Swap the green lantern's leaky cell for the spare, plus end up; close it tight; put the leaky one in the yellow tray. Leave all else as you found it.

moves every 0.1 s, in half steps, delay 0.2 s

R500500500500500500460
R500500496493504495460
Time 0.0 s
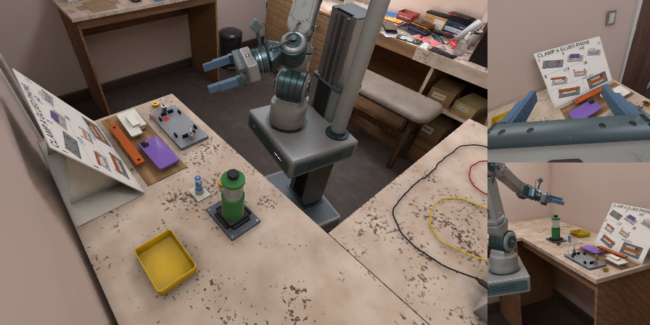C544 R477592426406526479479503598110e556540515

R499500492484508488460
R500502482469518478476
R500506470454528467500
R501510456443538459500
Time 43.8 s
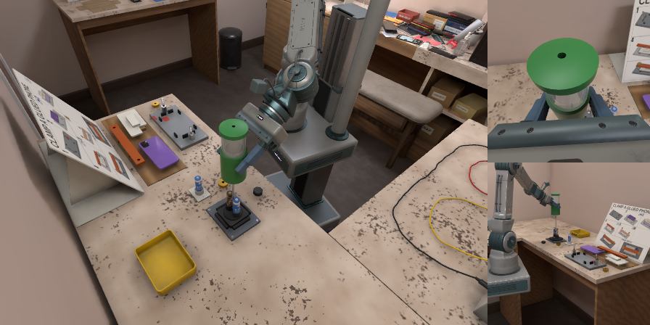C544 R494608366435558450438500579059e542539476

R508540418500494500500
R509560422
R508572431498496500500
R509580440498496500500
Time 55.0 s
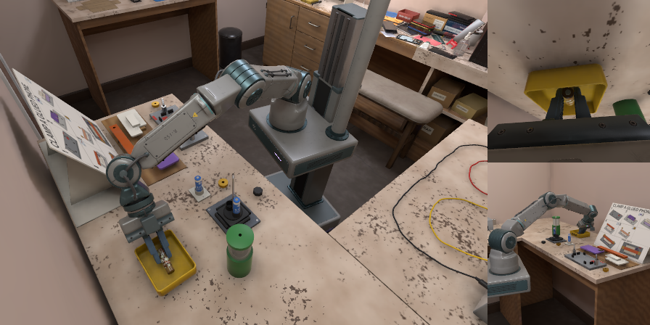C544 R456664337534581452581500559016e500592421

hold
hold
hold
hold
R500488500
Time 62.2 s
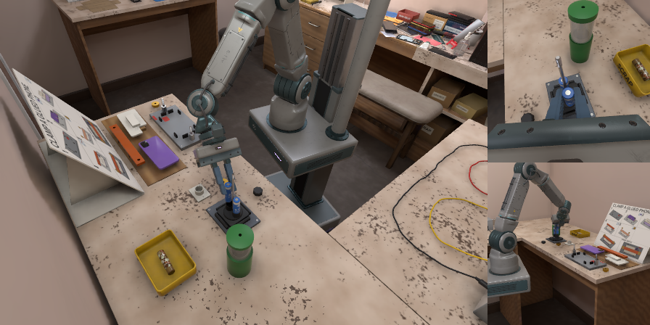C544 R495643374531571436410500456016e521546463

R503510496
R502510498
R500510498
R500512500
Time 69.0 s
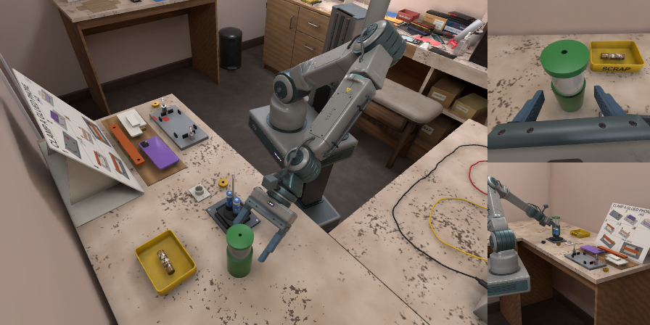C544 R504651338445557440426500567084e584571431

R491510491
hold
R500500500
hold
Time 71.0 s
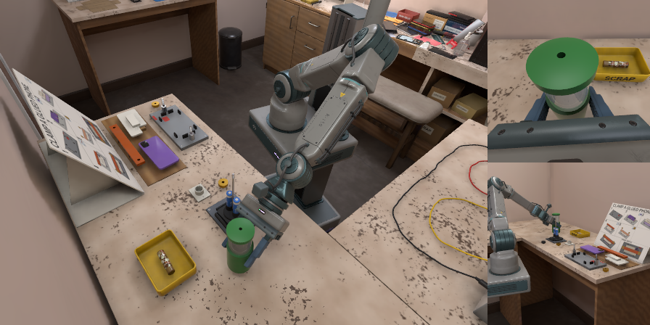C544 R499648333445557439426500567059e577569429

R491404543500508500500
R490410554500510500500
R487412560500510500500
R484418566500510500500
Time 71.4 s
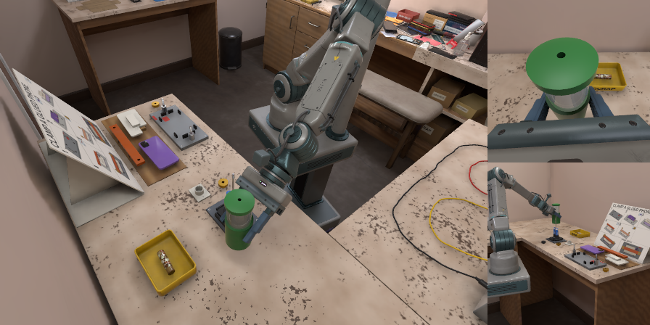C544 R498629339443557441429500570059e569556442

R482424571500510500500
R485442576500510500500
R490462580500510500500e479470579
R495496573502510500500
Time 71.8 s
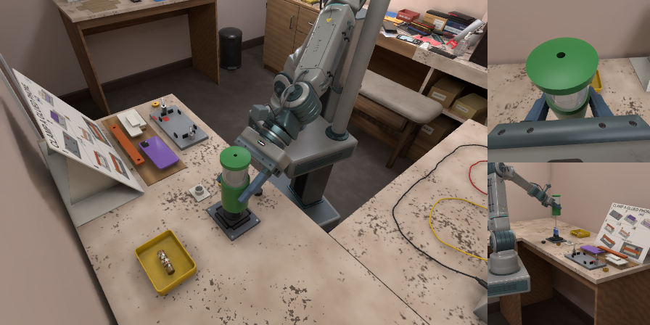C544 R495612352439557445433500575059e563545459

R499526561502508500500
R501554538
R502570520500502500500
R503572508
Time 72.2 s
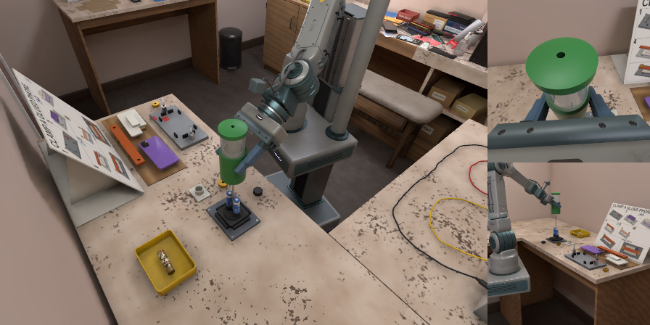C544 R494610367436558450438500579059e560541472

R502566502
R500548502
R498532502
R500516500
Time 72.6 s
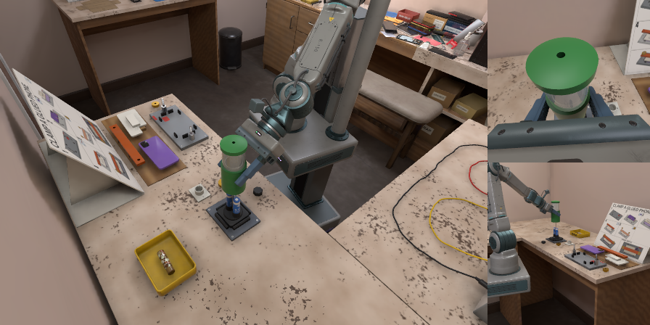C544 R494624369435558450439500579059e570545464

hold
hold
hold
R500500502
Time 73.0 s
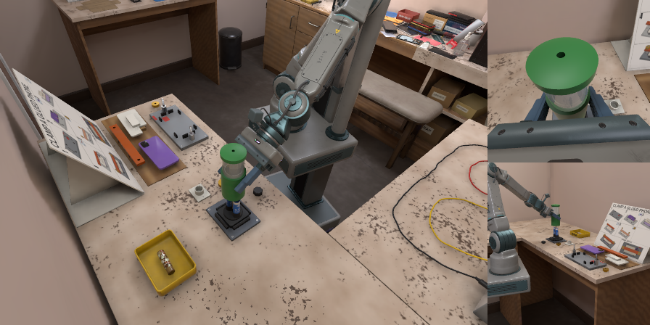C544 R494628369435558450439500579059e574548460

R500504502
R500508504
R500510502
R500510500
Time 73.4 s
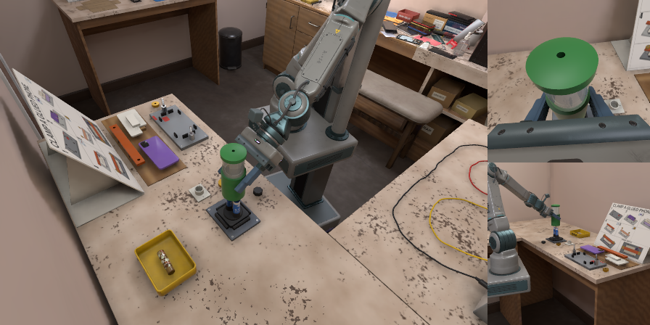C544 R494629369435558450439500579059e575548460

R500512500
R500512500
R500510502
R500508500
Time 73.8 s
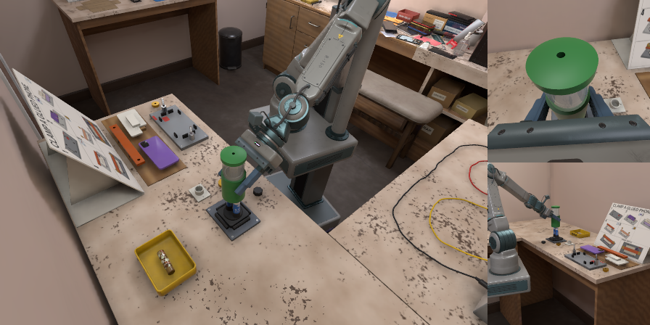C544 R494631369435558450439500579059e578550458

hold
R500502500
hold
hold
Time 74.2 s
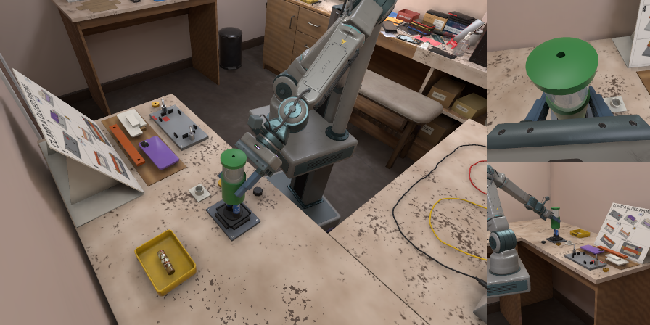C544 R494633369435558450439500579059e580552456

hold
Re515508494
hold
R502500500
R500508502
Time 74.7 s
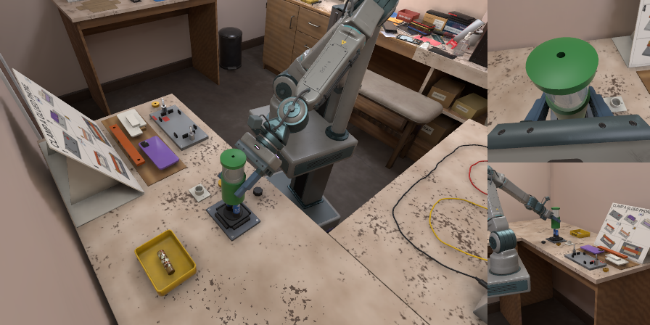C544 R494633369435558450439500579059e581553455

R500520502
R500534500
R500544500
R500548500
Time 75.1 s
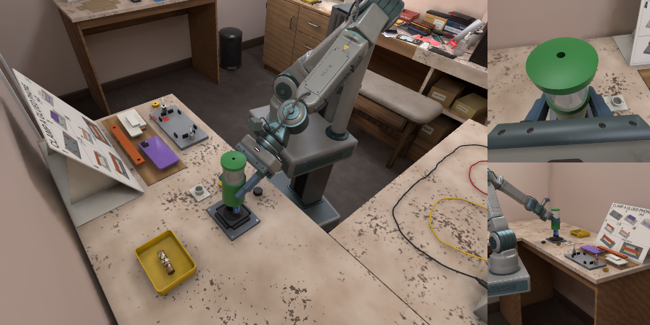C544 R494636370435558450439500579059e585555453

R500546500
R500540500
R500532502
R500524502
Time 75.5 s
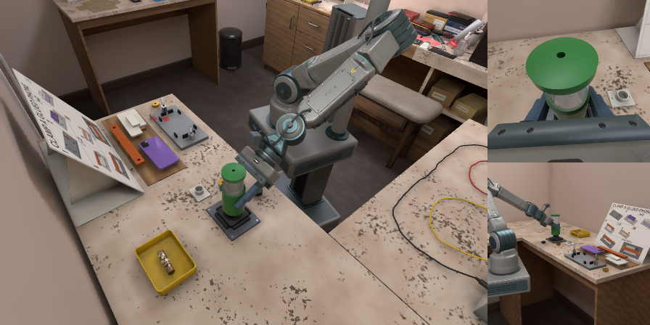C544 R494645369435558450439500579059e594567444

R500518500
R500510500
R502506500
hold
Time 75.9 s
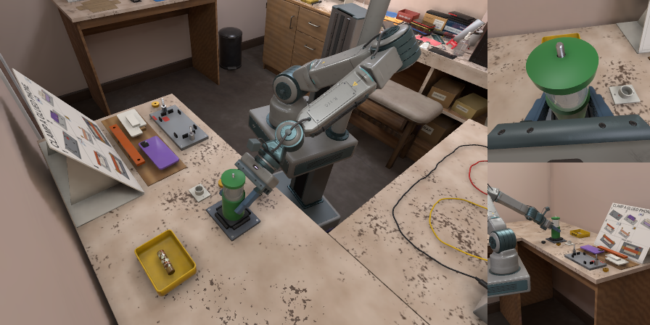C544 R494650369435557450439500579059e598574439

hold
R502500500500500500525
hold
hold
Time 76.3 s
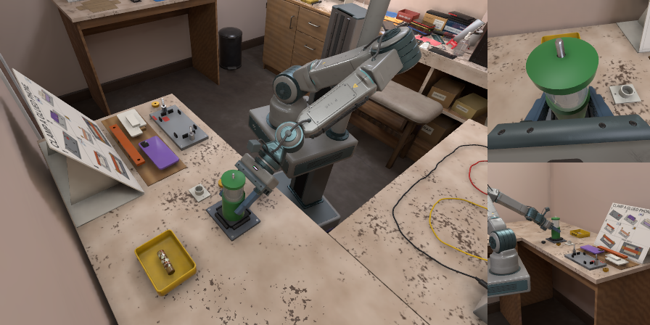C544 R494650369435557450439500579059e599575438

R500502500
hold
hold
hold
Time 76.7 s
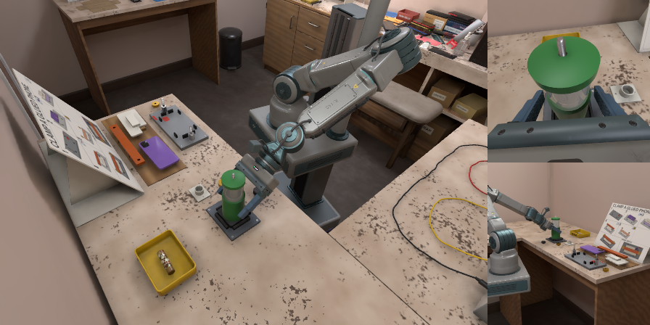C544 R494651369435557450439500579084e599576438

hold
R507496507503500496500
R514492512509500489500
R519488520512500484500
R523486519514500482500
R527482521514500480500e345390583
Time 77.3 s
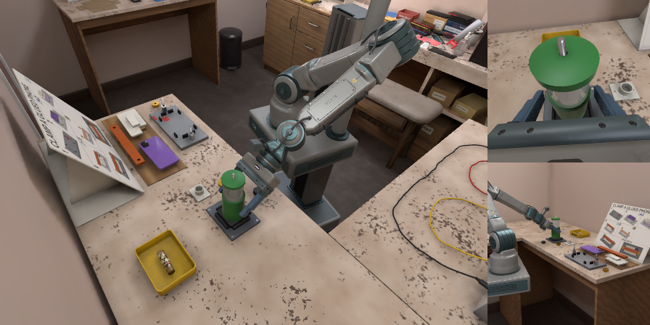C544 R496650371437561452439500579084e594568442

R529480525515502474500e345416583
R538484534520506467500e368444574
R543488537525510459500e398466557
R541498541528518448500e431484527
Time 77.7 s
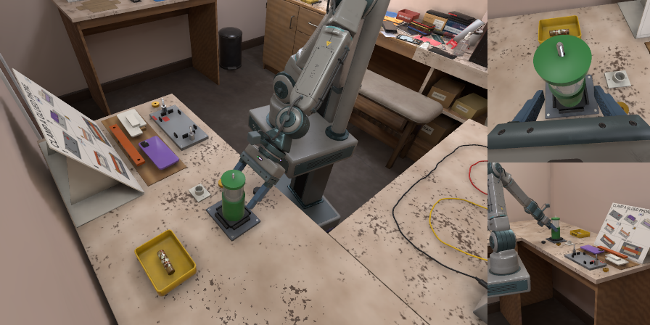C544 R501647375446573459440500580084e565546457

R539512542529526440500e450496500
R536526548531534438500e461506481
R533532552531536442500
R526532545525530457500
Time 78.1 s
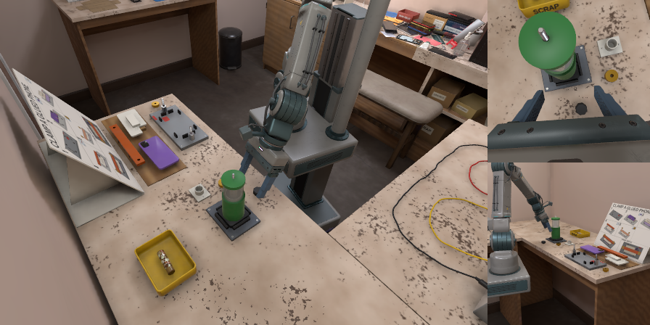C544 R509646383470593479450504587084e549542465

R518528530515520474500
R510520517508510487500
hold
hold
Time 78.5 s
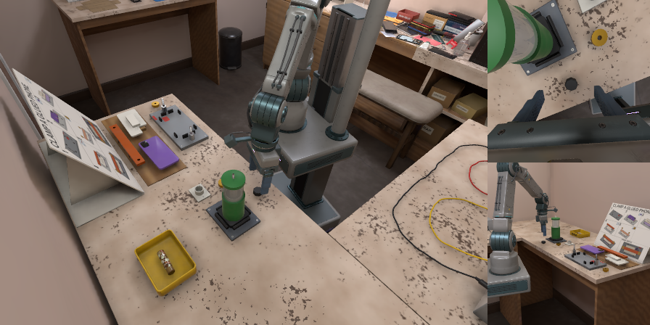C544 R515651392498600498469501595084e545543460

hold
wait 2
R498500500
hold
hold
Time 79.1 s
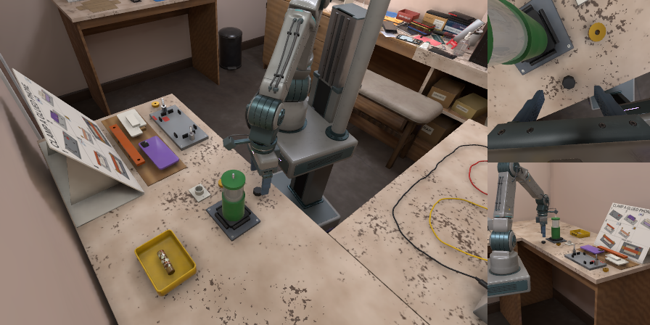C544 R515652393500600500471500596084e544544459

R498500502
hold
R500500500500500500462
R500504500
R500512500
R500524500
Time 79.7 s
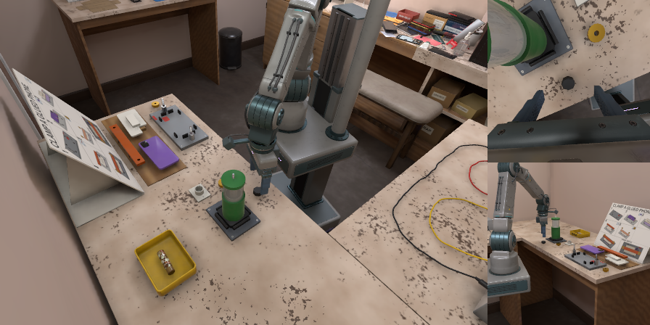C544 R515652393500600500471500596079e544544459

R500536500
R500544500
R500546500
R500538500
